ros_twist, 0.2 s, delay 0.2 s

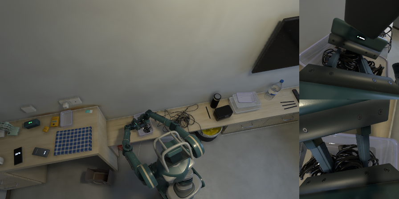R 606 -5 50, 9 46 -89, 99 6 13, 0. L 601 -28 88, 10 -87 -48, -99 -12 1, 52. Base. Camera -224 236 1998, 46 -21 -86, -51 -86 -7

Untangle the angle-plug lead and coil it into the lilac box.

right_twist: {linear: {x: 0.001, y: 0.000, z: 0.002}, angular: {x: 0.00, y: 0.00, z: 0.00}}
right_gripper: {position: 0.002}
left_twist: {linear: {x: 0.000, y: 0.000, z: 0.000}, angular: {x: 0.00, y: 0.00, z: 0.00}}
left_gripper: {position: 0.048}
cmd_vel: {linear: {x: 0.000, y: 0.000}, angular: {z: 0.00}}
